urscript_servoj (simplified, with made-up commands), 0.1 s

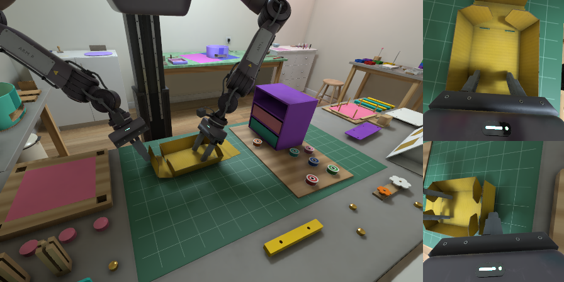R joints -5 53 -56 105 -1 -27 70, 345 -146 47, 47 33 -82, 16 -94 -29, 0. L joints 53 34 -110 83 -23 -3 39, 368 38 17, 0 -51 -86, -100 0 0, 60. Torso joints 916. Base. Camera 871 -225 455, -70 44 -56, 50 87 5
right: servoj([-0.0796, 0.9188, -0.9786, 1.8392, -0.0158, -0.4750, 1.2220])
right: rq_move(255)
left: servoj([0.9186, 0.5862, -1.9159, 1.4498, -0.4101, -0.0466, 0.6861])
left: rq_move(116)
set_torso([0.916])
set_base([0.000, 0.000, 0.0000])

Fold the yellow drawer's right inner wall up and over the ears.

right: servoj([-0.0707, 0.8842, -0.9807, 1.8927, -0.0172, -0.5589, 1.2097])
left: servoj([0.9097, 0.5775, -1.9195, 1.4356, -0.4024, -0.0491, 0.6822])
set_base([0.000, 0.000, -0.0001])
